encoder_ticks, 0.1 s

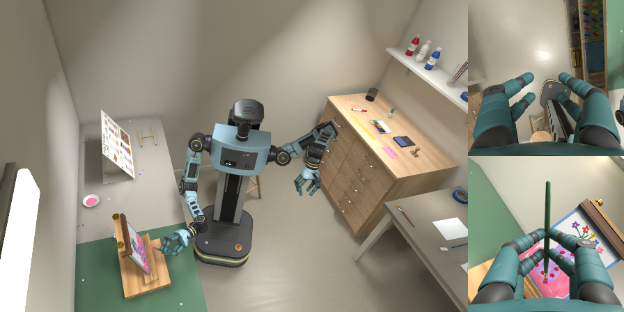R joints 25 7 -25 90 -65 -66 109, 651 -270 247, 78 -62 2, -40 -49 77, 1, tips 19 -7 131, 19 10 131, -19 9 130, -19 -8 130. L joints 32 131 4 119 -46 87 -50, 340 338 455, 31 0 -95, 26 -96 9, 36, tips 19 26 131, 19 -26 131, -19 -26 131, -19 26 131. Torso joints 699. Base. Camera 1331 -36 1589, -71 1 -70, -11 99 12
2328,2128,1764,3070,1307,1299,3287,1,19,-7,131,19,10,131,-19,9,130,-19,-8,130,2415,3534,2088,3407,1525,3033,1477,36,19,26,131,19,-26,131,-19,-26,131,-19,26,131,699,0,0,2048

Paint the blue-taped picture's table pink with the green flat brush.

2435,2096,1718,2882,1277,1377,3319,0,19,19,115,18,-28,102,-20,-29,100,-20,29,100,2415,3534,2088,3407,1526,3034,1476,36,19,26,131,19,-27,131,-19,-26,132,-19,26,131,699,0,0,2048
